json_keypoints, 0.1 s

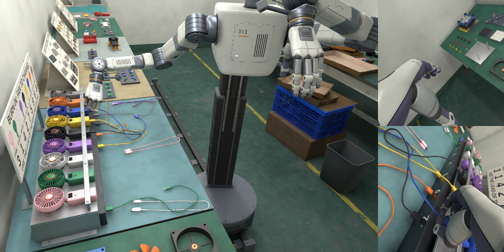R 86 -693 90, 10 -33 -94, 96 29 0, 0, tips 19 39 105, 20 49 106, 7 45 63, -10 43 56, -22 42 51. L 607 -12 498, 0 0 -100, -100 0 0, 96, tips 15 12 123, 21 -106 124, 4 -106 125, -13 -107 122, -28 -104 102. Base. Camera 1285 -321 791, -84 6 -54, 4 100 5
{"right": {"points": [74.0, -654.1, 202.6, 76.6, -696.0, 89.8, 95.8, -690.2, 89.9], "thumb": [19.0, 39.5, 105.4], "index": [19.8, 49.0, 106.0], "middle": [6.8, 45.0, 63.2], "ring": [-9.7, 42.8, 55.7], "little": [-21.8, 42.2, 50.5]}, "left": {"points": [607.0, -12.1, 617.7, 548.9, -12.5, 497.8, 664.9, -12.4, 497.7], "thumb": [15.1, 12.0, 123.1], "index": [21.1, -105.7, 124.2], "middle": [4.0, -106.2, 125.3], "ring": [-12.5, -106.9, 121.6], "little": [-28.1, -104.4, 102.2]}, "base": [0.0, 0.0, 0.000]}

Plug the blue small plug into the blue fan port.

{"right": {"points": [79.2, -660.6, 202.2, 76.2, -704.5, 90.1, 95.7, -698.8, 89.2], "thumb": [19.1, 48.5, 100.5], "index": [21.7, 39.7, 100.2], "ring": [-9.8, 43.1, 55.7], "little": [-21.2, 41.3, 51.2]}, "left": {"points": [607.0, -15.5, 617.4, 548.9, -15.6, 497.5, 664.9, -15.4, 497.3]}, "base": [-0.1, 0.0, 0.000]}
